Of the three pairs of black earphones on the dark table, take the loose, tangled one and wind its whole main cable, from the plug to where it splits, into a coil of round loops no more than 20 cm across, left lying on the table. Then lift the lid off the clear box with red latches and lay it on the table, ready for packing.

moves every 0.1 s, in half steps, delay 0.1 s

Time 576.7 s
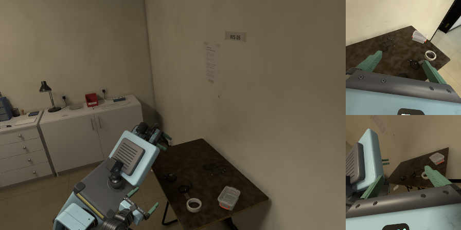C523 R457687452552507585578536449110e406747370 L478699587583552479469511406110e402728637

hold
L511510505497496505500
L527524513491488514500
L545538523488480521500
L557548529483474527500
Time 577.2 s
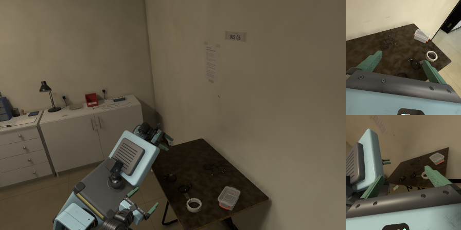C523 R457687452552507585578536449110e406747370 L482702588580557482474505404110e402727637

L570558534480466533500
L581568539481458537500e550454506
L586574542482452538500e569456503
L588576543483448536500e582460498
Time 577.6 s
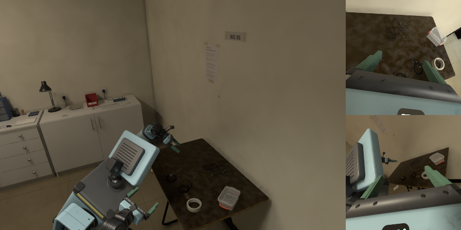C523 R457687452552507585578536449110e406747370 L498715596567574492502488401110e408718638

L588574543487446534500e592474496
L587574545490442531500e604484489
L586572544494442528500e609498482
L583568540497444525500e609518478
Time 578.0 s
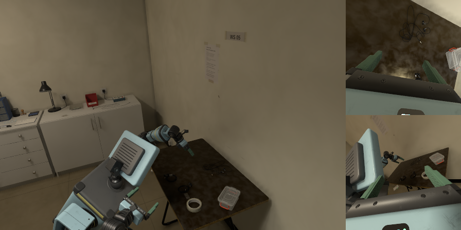C523 R457687452552507585578536449110e406747370 L517731606546588508545484412110e427712637

L575560537499448522500
L566554533502452519500
L557548529504458515500
L549540523504464511500
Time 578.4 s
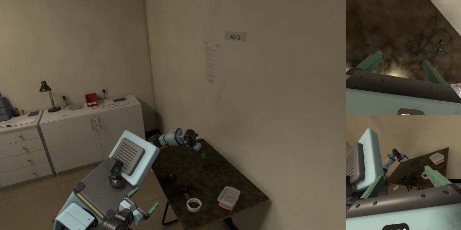C523 R457687452552507585578536449110e405747370 L532743614526594521576493435110e450717631

L542532519506472507500
L533526515506478505500
L520516509505484504500
L509506504
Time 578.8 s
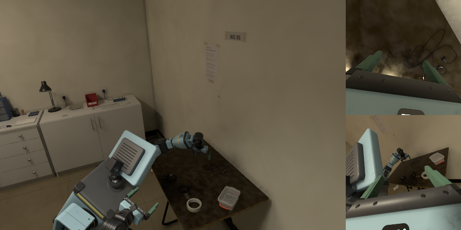C523 R457687452552507585578536449110e405747370 L541750618516595528587500451110e462722625

hold
hold
L500502500500500500460
L504514500500502500460
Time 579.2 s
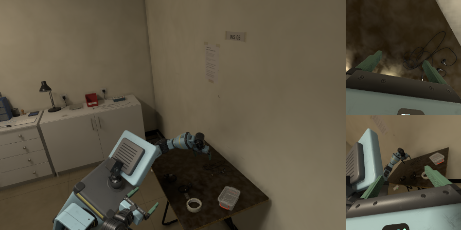C523 R457687452552507585578536449110e406747370 L541750618515595529588500453109e464723624

L508528502499502497460
L510538502499502497460
L509540500500502500460
L507542499500502500460
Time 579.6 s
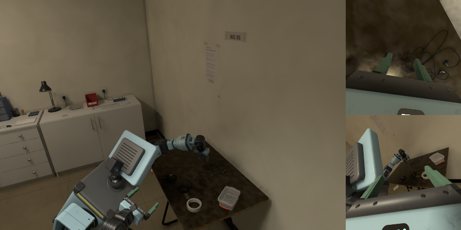C523 R457687452552507585578536449110e406747370 L543756619516594528588499452052e463724624

L506540501500502500469
L504536502
L502530501
L500516500
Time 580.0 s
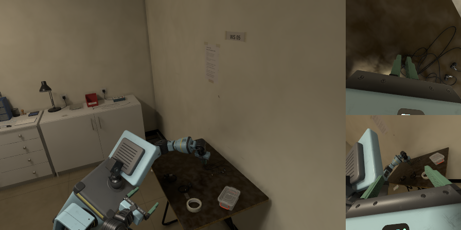C523 R457687452552507585578536449110e406747370 L544765618516595528587500451014e463725624

hold
hold
L500500500
L500504500
L500506500
